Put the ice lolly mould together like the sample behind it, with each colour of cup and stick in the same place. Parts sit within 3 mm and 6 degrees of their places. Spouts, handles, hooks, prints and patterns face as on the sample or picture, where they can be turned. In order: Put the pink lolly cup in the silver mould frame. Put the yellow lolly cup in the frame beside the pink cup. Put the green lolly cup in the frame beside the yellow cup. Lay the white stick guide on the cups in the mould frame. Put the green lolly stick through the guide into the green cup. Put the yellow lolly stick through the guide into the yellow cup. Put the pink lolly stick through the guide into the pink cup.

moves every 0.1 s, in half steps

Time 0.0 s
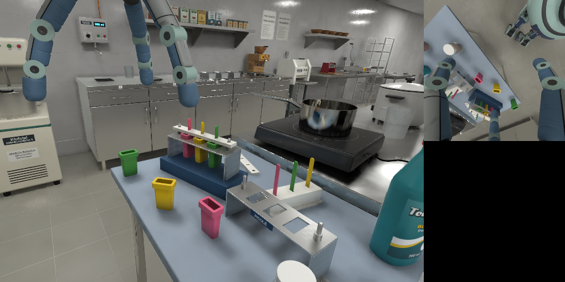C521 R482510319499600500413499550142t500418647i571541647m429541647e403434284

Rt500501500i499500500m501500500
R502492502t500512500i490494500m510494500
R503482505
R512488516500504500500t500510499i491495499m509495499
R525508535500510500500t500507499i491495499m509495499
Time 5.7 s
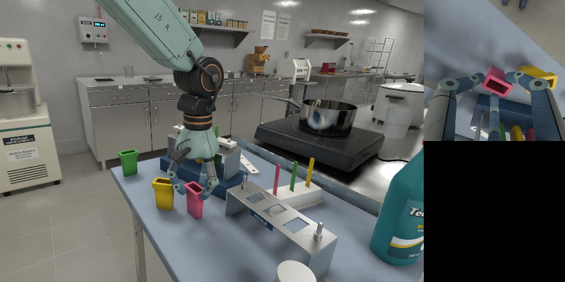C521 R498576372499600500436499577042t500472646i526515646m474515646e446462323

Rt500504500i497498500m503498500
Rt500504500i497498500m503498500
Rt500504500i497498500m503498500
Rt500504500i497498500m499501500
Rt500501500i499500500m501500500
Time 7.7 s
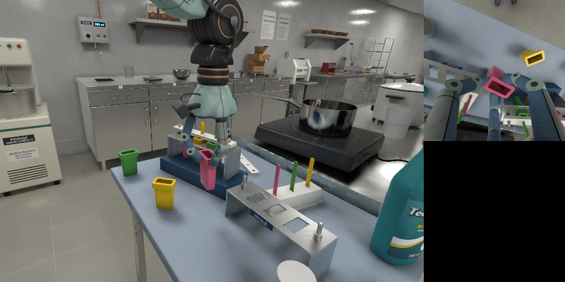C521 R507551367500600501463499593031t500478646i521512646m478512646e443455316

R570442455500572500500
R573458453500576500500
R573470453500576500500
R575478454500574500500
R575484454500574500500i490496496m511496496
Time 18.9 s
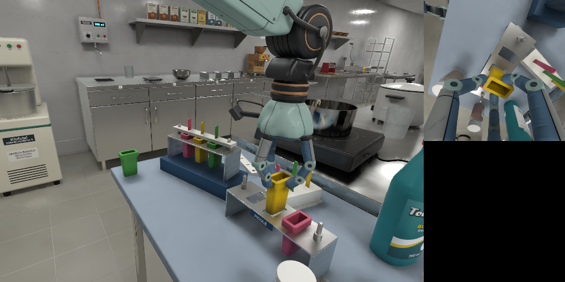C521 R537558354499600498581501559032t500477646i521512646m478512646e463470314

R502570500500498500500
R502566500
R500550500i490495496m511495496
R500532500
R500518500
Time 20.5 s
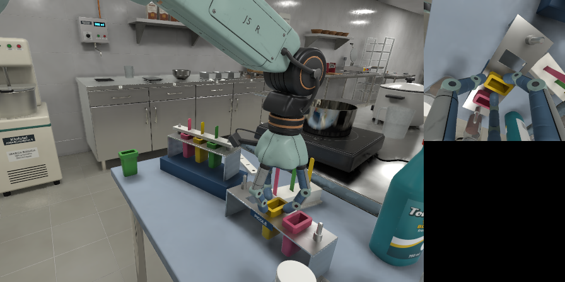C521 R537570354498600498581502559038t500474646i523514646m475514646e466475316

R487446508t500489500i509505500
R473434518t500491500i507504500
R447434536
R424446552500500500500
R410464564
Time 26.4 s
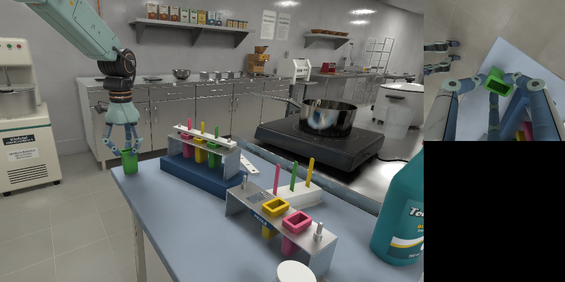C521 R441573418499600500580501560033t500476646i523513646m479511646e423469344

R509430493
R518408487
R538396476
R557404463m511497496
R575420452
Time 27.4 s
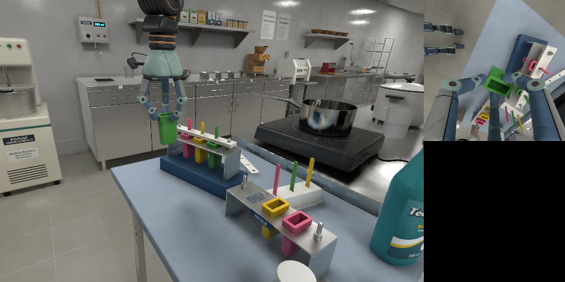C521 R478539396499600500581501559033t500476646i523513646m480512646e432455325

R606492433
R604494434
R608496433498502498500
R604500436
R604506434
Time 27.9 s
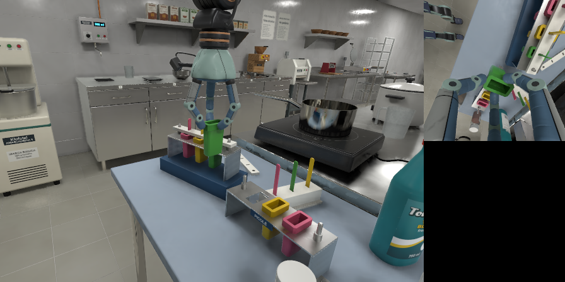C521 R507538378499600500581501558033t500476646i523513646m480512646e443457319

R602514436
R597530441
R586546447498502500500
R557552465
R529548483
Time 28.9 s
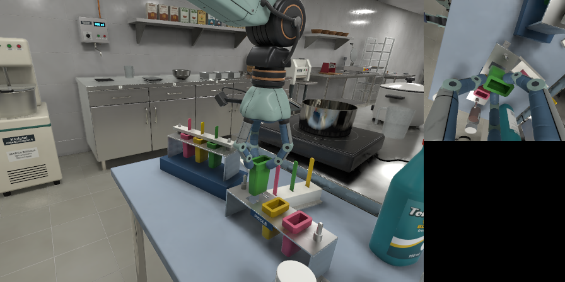C521 R529553364499600500582501557033t500476646i523513646m480512646e459468318

hold
hold
R500516500502504500500
R502536498504508501500
R502558498
R502570498
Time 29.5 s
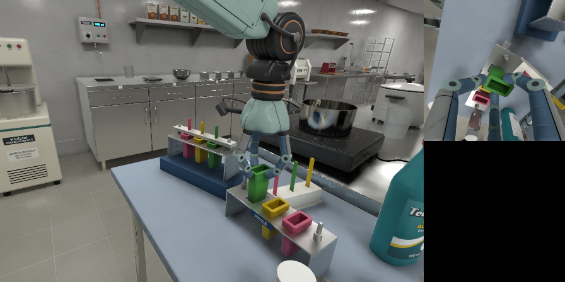C521 R530560364499600501584500554033t500476646i523513646m480512646e460470318

R500566500500502500500
R500550502
R500532500500500500500i489495496m511498497
R500518500
hold
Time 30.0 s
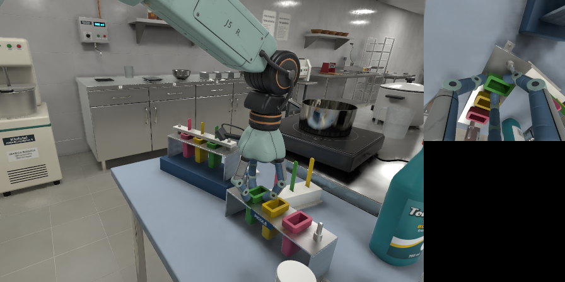C521 R530572364499600501584500554033t500476646i523513646m480513646e463474320

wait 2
Rt500504499i491496497m508497497
R500500500t500501499i497499499m503499499
R500498500t500499500i501501500m499501500
R500494500
R500482500t500498500i502501500m498502500
R498466500t500495500i503502500m497502500
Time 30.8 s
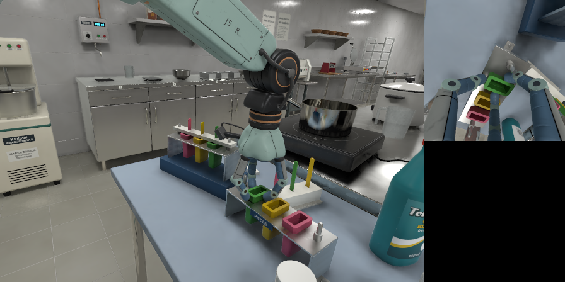C521 R530570364499600501584500554037t500475646i525514646m478514647e462473320

R486440498500502502500t500489501i509506500m489506500
R471418493500504500500t500490501i507504500m490505500
R447410489500506500500t500493500
R431410487500508500500
R419412485498510502500t500498500
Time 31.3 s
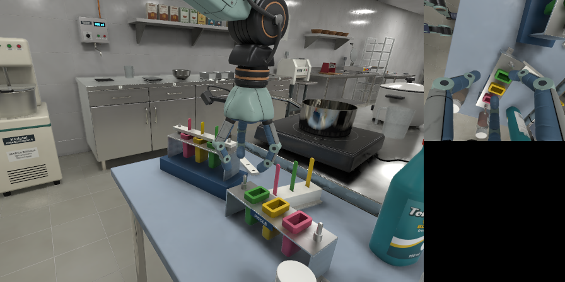C521 R519550362499600502587500550059t500463646i533519646m468519647e451459314

R415420484498510502500
R412422483500510500500
R412424483500510500500
R408424483498512502500
R408424483498512502500
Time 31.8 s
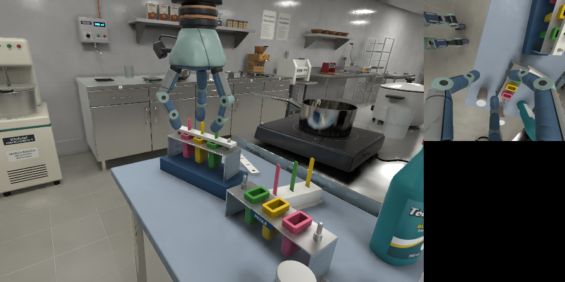C521 R496528357500600501591500541060t500462646i533519646m467519647e430443303

R410430483500510502500
R410436483500510502500
R415452484500510502500
R427472486498510502500
R453498492
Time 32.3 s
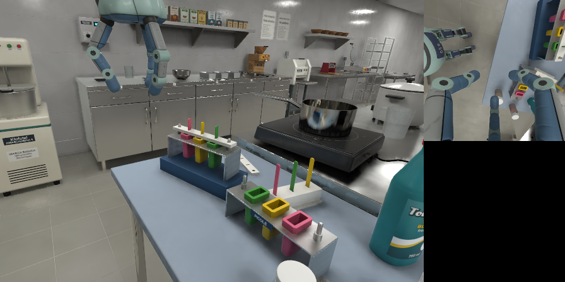C521 R473514353500600501595500532060t500462646i533519646m467519647e412436291

R476520496500502502500
R492522499
R498516500
R500512500
hold
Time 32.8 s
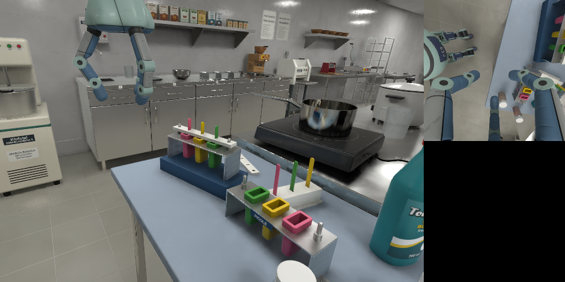C521 R470518352499600500595500531060t500462646i533519646m467519647e411436290

R500502502
hold
R500500500
hold
hold
B507501500
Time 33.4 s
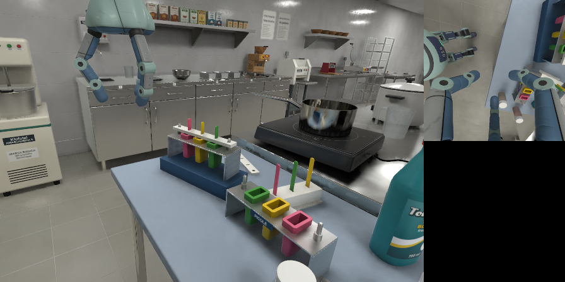C521 R470518352499600500595500531060t500462646i533519646m467519647e411436290

B520503499
B534506499
B545508499
B554509499
B559509498
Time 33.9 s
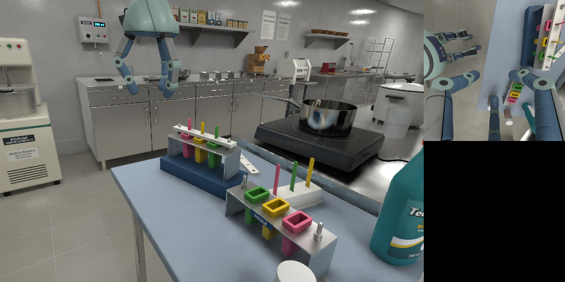C521 R478518373499600501595500531060t500462646i533519646m467519647e418436308

B560509498
B559510498
B554509499
B546507499
B535506499
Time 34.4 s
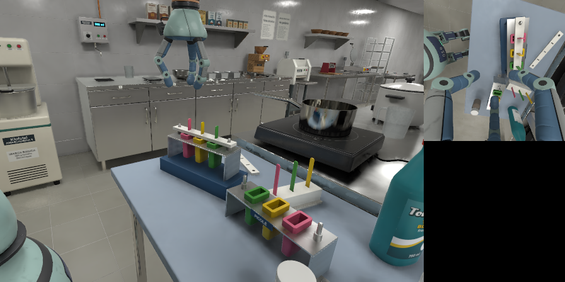C521 R490519400499600500595501531060t500462646i533519646m467519647e430436336

B521504499
hold
hold
hold
hold
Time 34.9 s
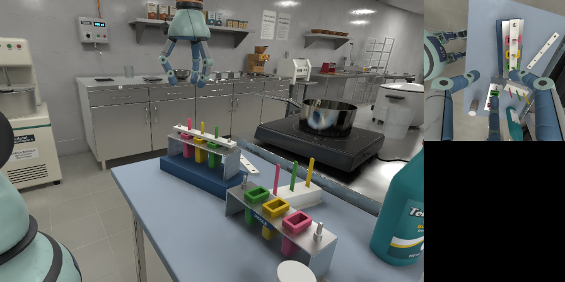C521 R491518402499600501595500530060t500462646i533519646m467519647e431436341

hold
hold
hold
hold
Rt500497501i503502501m497501501
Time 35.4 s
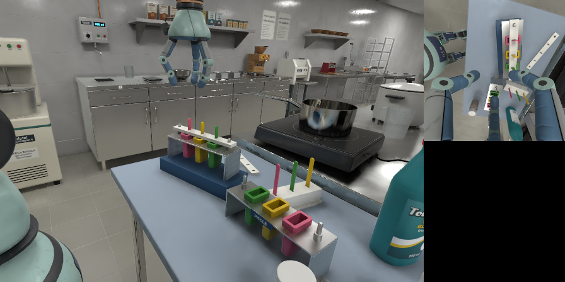C521 R491518403499600500595500530060t500462647i533519646m467519647e431436341

Rt500486503i512507503m488507503
Rt500470503i525515503m474515503
Rt500465500i529517500m471517500
Rt500473497i526515497m474515497
Rt500485497
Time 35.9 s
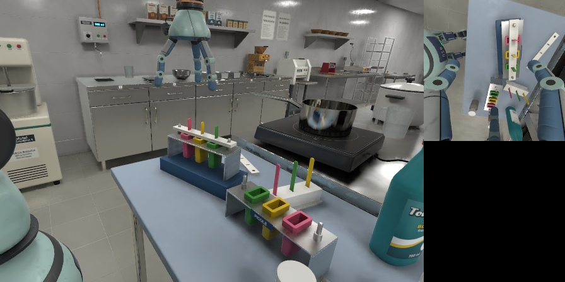C521 R491518403499600500595500530139t500422648i567538648m433539648e431436341

Rt500493498
Rm498501499
Rt500500499i500500499m500500499
R502494502t500514500i490494500m510494500
R503484505t500513500m510494500
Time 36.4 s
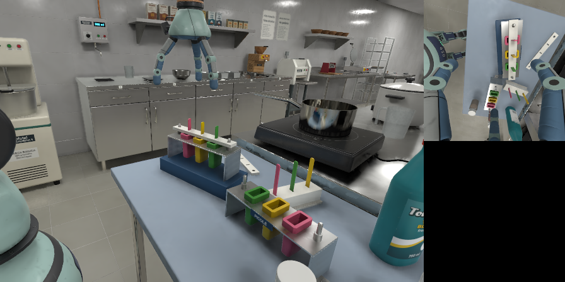C521 R491517403499600501595500530132t500426647i564537647m435537648e432436341

R515490517t500511500i490494500m509495500
R531506534t500506499i491495499m508495499
R548530551t500505500i491495500m508495500
R560550565t500505500i490494500m509495500
R565564572t500506500i490494500m509495500
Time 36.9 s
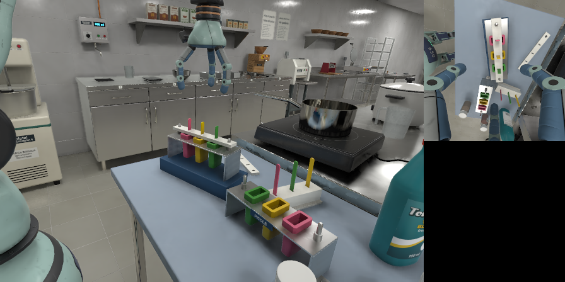C521 R502524415499600500595501530103t500437647i550529647m449530647e442440351

R567570574t500507500i490494500m509495500
R567572572t500508500i490494500m509495500
R567574572t500508500i490494495m510494498
R567574572t500508500i490494492m510494495
R567576572t500508500i494497494m510494490
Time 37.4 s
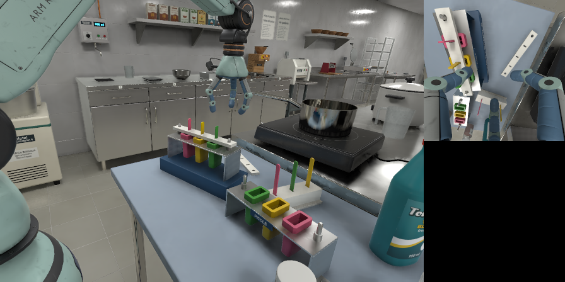C521 R520544435499600500595501530071t500450647i533519641m464521644e461456371

R562580567500500498500t500511496i496498494m505497494
R559586562t500512492i497499495m504498494
R553592558t500510492i499499499m501499499
R550600551t500505499i495497497m506497496
R538602539t500499501i500500499m501500498
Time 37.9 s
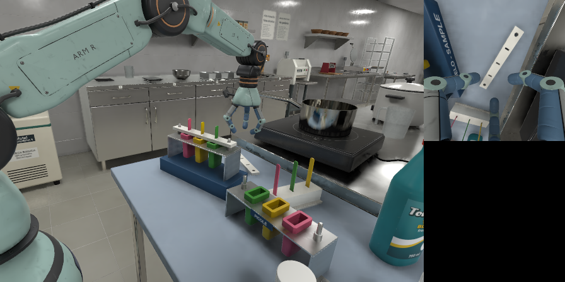C521 R534568450499600499595501530052t500464640i528516636m472517636e476483387

R528606529t500502496i500500499m500500499
R517588519t500503498i497498499m503498499
R511566510t500508496i491495496m509494496
R504540503t500500498i501500500m499500500
R500526500i504503501
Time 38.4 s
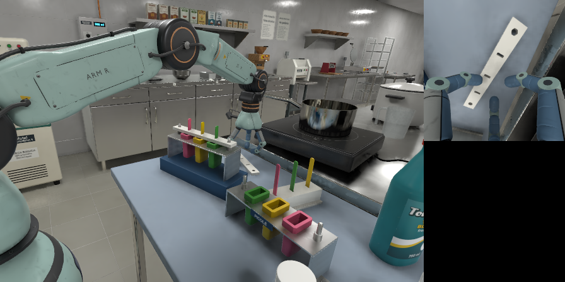C521 R537587454499600500595501530044t500468636i526515634m475514634e481499392

R500516500m494504502
R500508500i503502501m497502501
hold
R500500500t500501499
hold
Rt500499500
Rt500499501
R500502498
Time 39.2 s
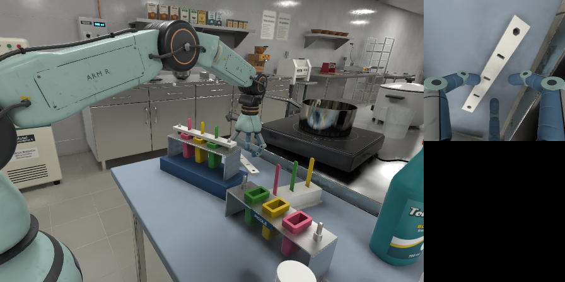C521 R537589454500600500595501530053t500466635i530517635m470517635e481500392

R498506498
R497510495
R495510495
R495510495
R496510497
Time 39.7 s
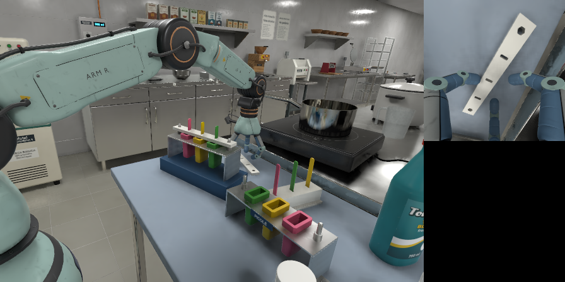C521 R536591453500600500595500530053t500465636i530517635m470517635e481499392

R498512500
R500512500
R500512500
R500512500
R500512500
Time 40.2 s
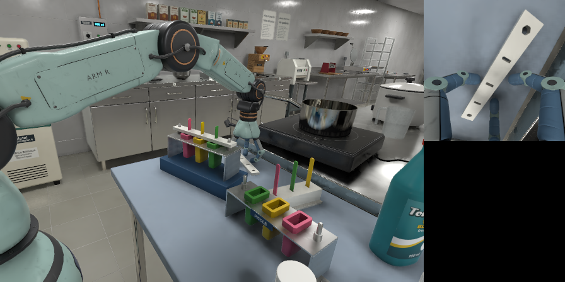C521 R536594452499600500595501530053t500465636i530517635m470517635e481500392

R500510500
R500510500
R500500500
hold
hold
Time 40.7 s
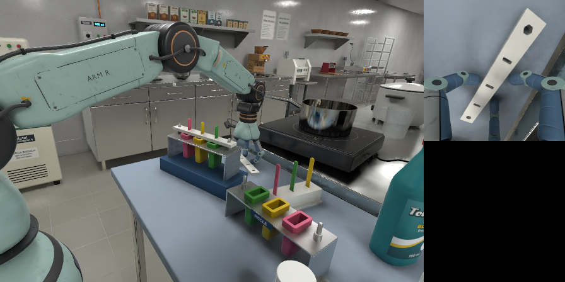C521 R536595452499600500595501530053t500466635i530518635m470517635e481501392

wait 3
R500504500
R500506500t500505498i495497497m504497497
Rt500506497
Rt500504498m504498498
R500502500i495497499m505498499
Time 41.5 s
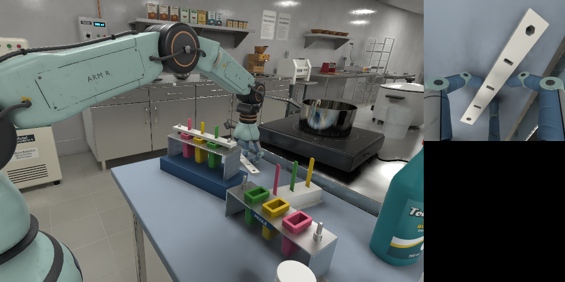C521 R536596452499600500595501530044t500470633i526515633m474515633e481501393

Rt500496502m505498500
Ri496497500m504497500
Ri501500500m504497500
Rm504497500
Rm505497500
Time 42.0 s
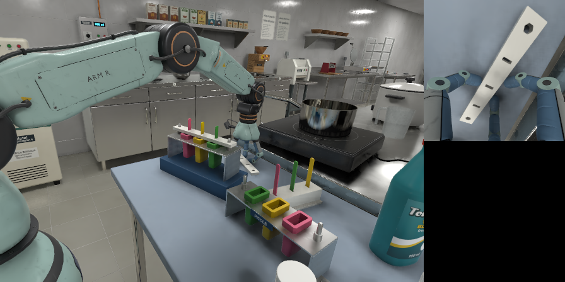C521 R536596452499600500595501530039t500468634i523513632m480512633e481501392

Rm505497500
Rt500499500m501499499
Rt500503499i497498499m502498498
Rt500505497i494497497m504497496
Rt500505498
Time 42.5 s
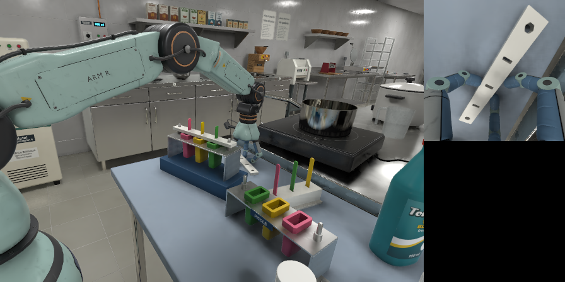C521 R536596452499600500595501530035t500469633i522512631m482511632e481501392

hold
Ri499499500m503496498
hold
hold
R500482500
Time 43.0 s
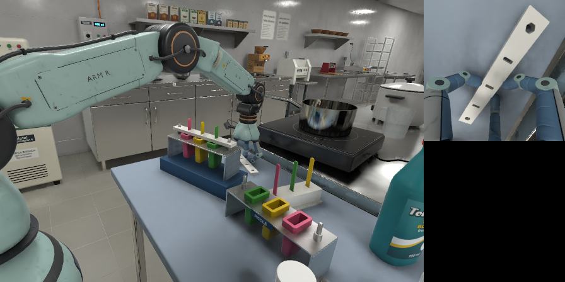C521 R536596452500600500595501530033t500469633i520512631m483511632e481501393

R500460498
R500428490
R500406478i499498499m502495498
R499392457500496500500
R500396437500494500500
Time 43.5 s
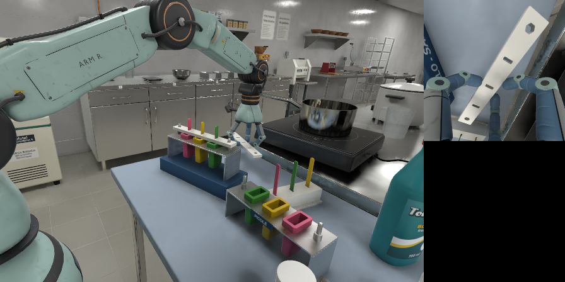C521 R536576447500600500595500531033t500469633i519512631m483511632e478486387

R501408419498492500500
R502422403498492502500
R504436393498490502500
R503448383498490502500
R504460377498488502500
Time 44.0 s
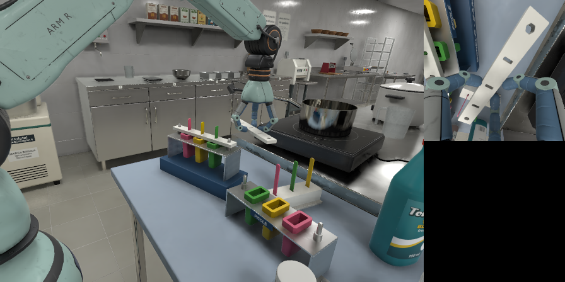C521 R537556421500600500592500539033t500469633i519512631m483511632e472463370

R504468379498488502500
R504472379498490502500
R504476379498490500500
R505480373498488500500
R505486373498488502500t500504498i500498500m501495499
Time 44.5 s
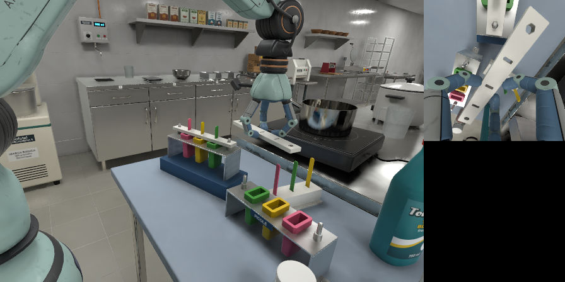C521 R539548388500600500587500549033t500469633i519512631m483511632e465450354

R504500377498488502500
R506516381498490502500
R505542397498492500500
R505562420498492500500
R502566450
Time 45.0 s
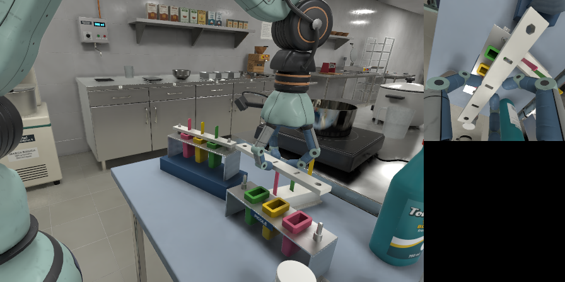C521 R540555359500600500582500557033t500469633i519512631m483510632e466448345

R502556478
R501538494
R500522498
R500510500
R500506500
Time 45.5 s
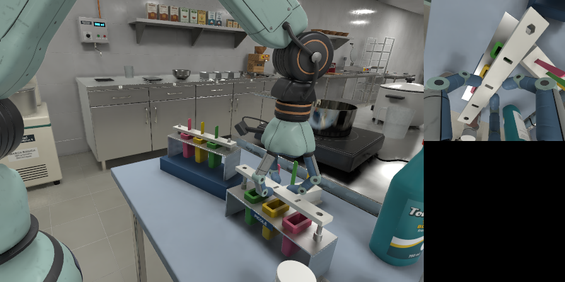C521 R540565356499600499582501557033t500469633i519511631m483510632e470451345

Ri501497499m502496498
hold
hold
R502502500500498500500
R504504501502496498500
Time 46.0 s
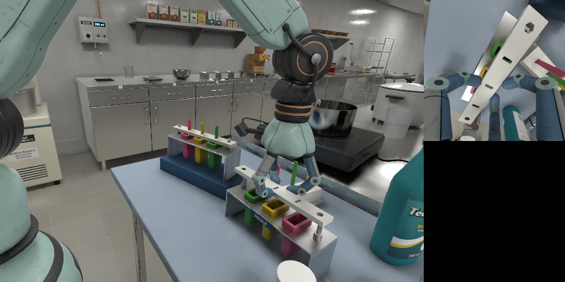C521 R541566356500600499582501557033t500468633i520511631m483510632e471451345

R506506501504494499500
R506508501504496499500
R504510501
R500512500
R500512500500498500500
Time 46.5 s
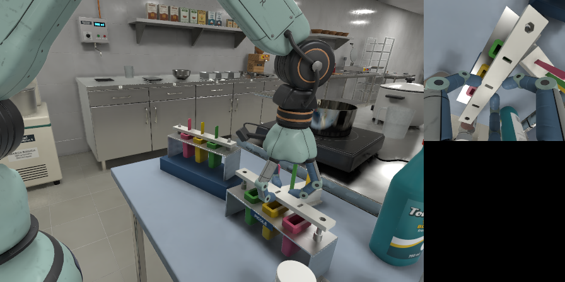C521 R542568356500600502580499560033t500469633i520511631m483510632e472452345

R500512500
R500512500
R500512500
R498510500
R498510500
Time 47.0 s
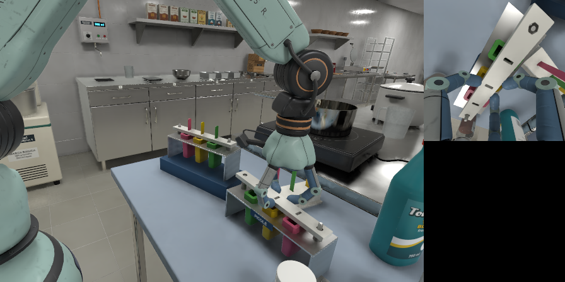C521 R542571356500600502580499560033t500469633i520511631m483510632e474453345

R500510500
R500512500
R500508500
R500500500
hold
hold
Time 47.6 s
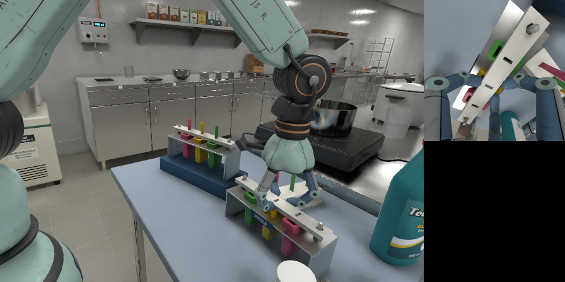C521 R542573356500600501580499560033t500468632i520511631m484510632e475454346

hold
R500500500
hold
Rt500503499i500498500m501497499
Rt500501500i500499500m500499500
Rt500499501i501500500m499500500
Rt500497504i503502500m497502500
Rt500497505i504502500m496502500
Rt500497504
hold
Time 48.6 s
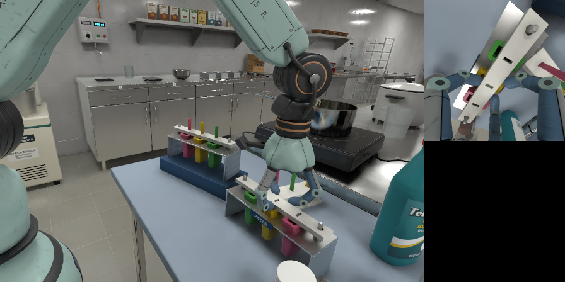C521 R542572356500600501580499560039t500467635i524513631m480512632e475453346

Rt500495503
Rt500496501
Rt500494502
Rt500497499
Rt500496500
Rt500497499
